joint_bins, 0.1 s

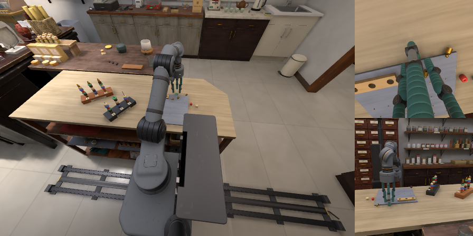R joints 81 16 50 58 -25 85 -62, 25 -628 40, -1 -1 -100, -86 -50 1, 42. Torso joints 677. Camera -53 96 661, 6 -59 -81, -100 -10 0

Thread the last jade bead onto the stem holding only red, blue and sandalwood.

127 129 130 130 130 124 130 75 128
